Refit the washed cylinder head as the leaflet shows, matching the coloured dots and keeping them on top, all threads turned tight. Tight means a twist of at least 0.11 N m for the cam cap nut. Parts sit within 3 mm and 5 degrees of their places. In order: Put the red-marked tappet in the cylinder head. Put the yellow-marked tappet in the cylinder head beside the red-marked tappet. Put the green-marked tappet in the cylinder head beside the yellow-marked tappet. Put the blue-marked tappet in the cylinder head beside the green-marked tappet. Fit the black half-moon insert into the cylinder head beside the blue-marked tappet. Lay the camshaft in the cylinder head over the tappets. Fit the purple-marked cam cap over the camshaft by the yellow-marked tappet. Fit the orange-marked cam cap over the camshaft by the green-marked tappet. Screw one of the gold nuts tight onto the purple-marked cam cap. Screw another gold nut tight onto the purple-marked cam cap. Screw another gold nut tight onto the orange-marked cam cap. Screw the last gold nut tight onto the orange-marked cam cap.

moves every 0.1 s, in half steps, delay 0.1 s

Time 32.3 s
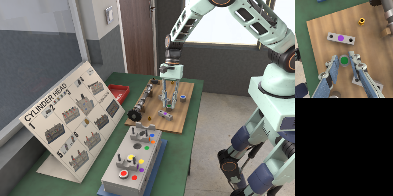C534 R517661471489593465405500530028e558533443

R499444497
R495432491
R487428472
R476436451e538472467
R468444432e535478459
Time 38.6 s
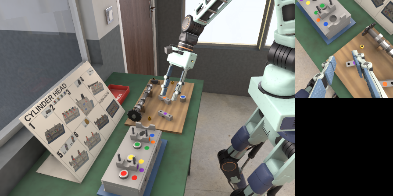C534 R518633453464588468427495568044e592511436

R555516585493522506500e486502531
R555520585493520506500
R555524585493520506500
R553532585491520505500
R549540578491518505500
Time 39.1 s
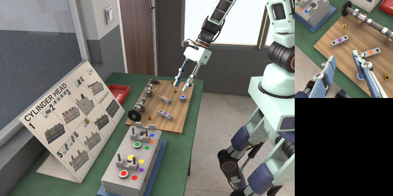C534 R533638477453583470443497582044e587512446

R539548563494516504500
R530550545496512503500
R518542524497506501500
R507530510
R501514503
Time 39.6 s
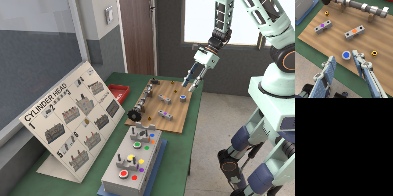C534 R543650492446579471454500589044e571523462

hold
hold
hold
R491510496e487510494
R483520494e478518496
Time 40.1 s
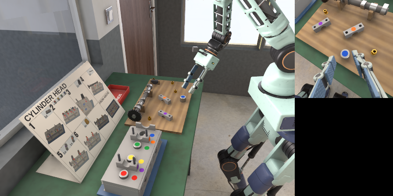C534 R543652492446579472454500589044e569525463

R477530492e474522499
R476532491e473524501
R480526491
R487518494
R495508496
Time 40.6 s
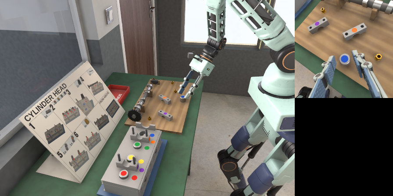C534 R537659490446579471453500588044e563531463

hold
R500500500
hold
R500500500500500500475
hold
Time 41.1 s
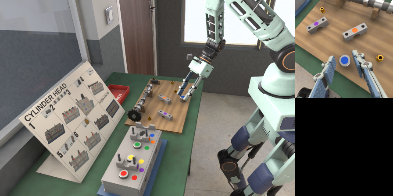C534 R537660490446579472454500589044e562532463

hold
hold
hold
hold
hold
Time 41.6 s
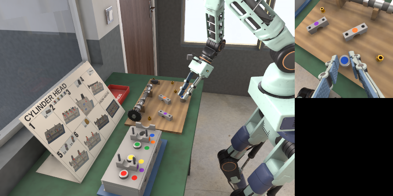C534 R537660490446579472454500589028e562532463

hold
R500486500
R500468500
R499446497
R493432490501496498500
R481430474501490498500
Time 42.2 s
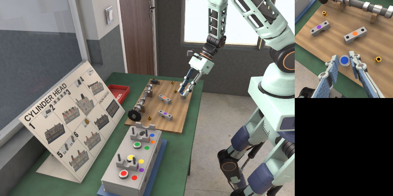C534 R537654489446579472454500589028e567526460

R468438454501482498500e555456448
R458446438504478497500e547466447
R452456429504476497500e541474455
R448462423501474498500
R447468420500474500500
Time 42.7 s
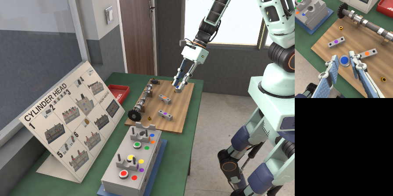C534 R528638476454582466440499580028e582514447

R447474420500474500500
R446476417500474500500
R446478417498474499500
R446478417497474501500
R445478419497474501500e480514471
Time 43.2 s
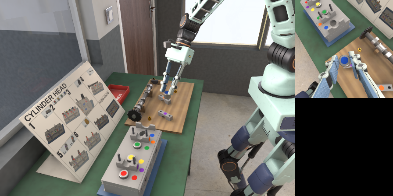C534 R513630454465583456422500562028e584514439

R446478417496474503500e477518469
R445480415496476503500
R446482417496476503500
R447490420496476505500
R450500423494478504500
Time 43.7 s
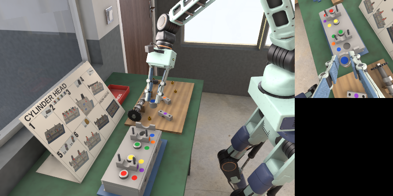C534 R498625431477581447409501541028e578518431

R462518440494484504500
R474536461496490503500
R486552482
R495560496e469528490
R502548501
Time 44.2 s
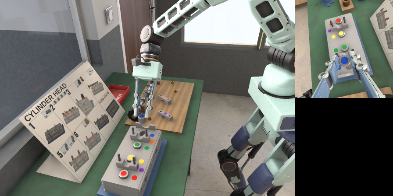C534 R489632416483579441404500528028e567527428

R501530503
R501512503
hold
hold
R500514500
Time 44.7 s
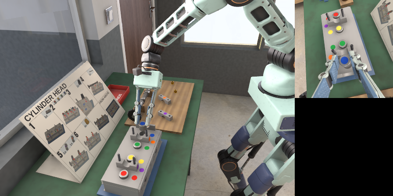C534 R489639417482579441404500529028e564530427

R499528502
R497534501
R499530502
R499526502
R500520500
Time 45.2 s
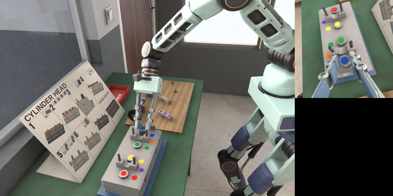C534 R489646417483579441404500528028e561533427

R500518500
R502516501
R500508500
R500502500
hold
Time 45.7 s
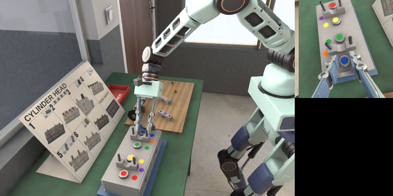C534 R489650417482579441404500529028e559535427

hold
R500502500500500500510
R500502500500500500509
hold
hold
hold
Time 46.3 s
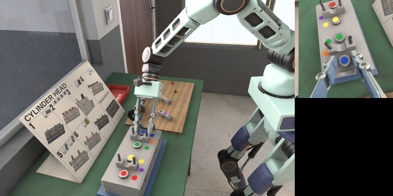C534 R489650417482579441404500529037e558536427

hold
R500484500
R500464500
R500436500e529472496
R500418500
R502420510501502498500
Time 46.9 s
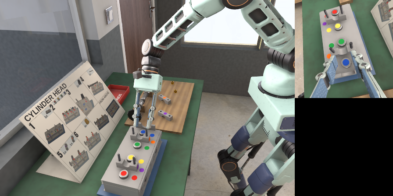C534 R489640417482579441404500529037e562532427

R505436527502506496496
R508458554503516493500
R514476577507526490500
R517492587510532489500
R517502587510532489500e512490503
